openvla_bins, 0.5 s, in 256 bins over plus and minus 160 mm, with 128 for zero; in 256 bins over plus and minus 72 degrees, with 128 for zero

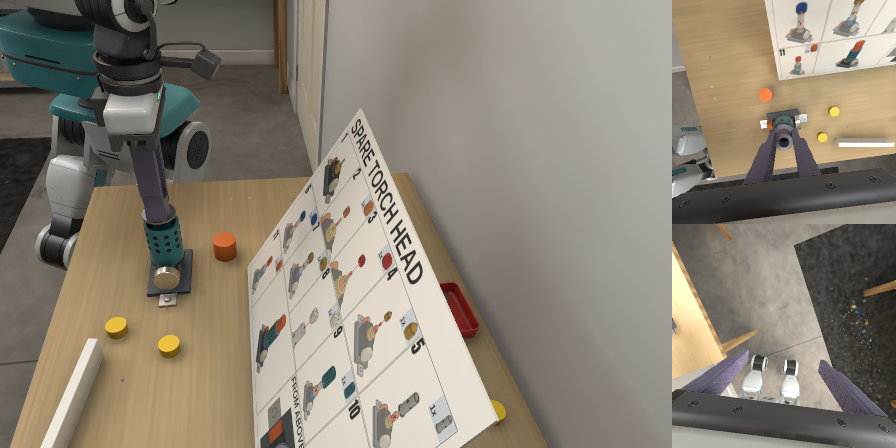R -689 -262 679, -6 77 63, -95 -25 21, 128. L -237 -27 669, -6 77 63, 18 63 -76, 28. Base. Camera 547, 6 -77 -63

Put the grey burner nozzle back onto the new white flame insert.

128 128 128 128 128 128 255 129 132 132 128 128 128 0 128 128 128
